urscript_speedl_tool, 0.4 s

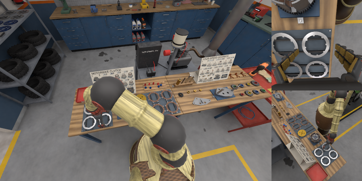R -290 888 285, 0 100 0, 20 0 -98, 132. Base. Camera 925, 0 83 56, 100 -1 0

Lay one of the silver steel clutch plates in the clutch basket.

speedl(in_tool([0.001, 0.001, 0.003, 0.00, 0.00, 0.00]), a=5)
rq_move(0)
set_base([0.000, 0.000, 0.000])
